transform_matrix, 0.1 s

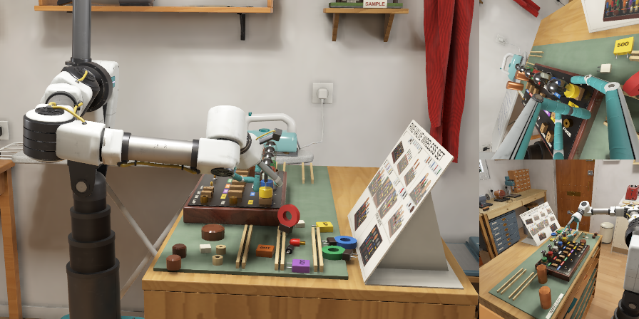R 549 -297 134, 25 80 -55, -16 -53 -84, 69, tips 0 53 155, 31 16 201, -31 15 201. Base. Camera 619 -1800 527, -9 97 -23, 100 9 1
matrix: 0.956 -0.157 0.248 0.549 -0.293 -0.527 0.798 -0.297 0.005 -0.835 -0.550 0.134; gripper: 0.069; thumb: 0.000 0.053 0.155; index: 0.031 0.016 0.201; middle: -0.031 0.015 0.201
base: 0.000 0.000 0.000

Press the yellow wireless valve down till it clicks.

matrix: 0.956 -0.157 0.248 0.549 -0.293 -0.527 0.798 -0.297 0.006 -0.835 -0.550 0.134; gripper: 0.067; thumb: 0.000 0.054 0.155; index: 0.030 0.017 0.200; middle: -0.029 0.016 0.200
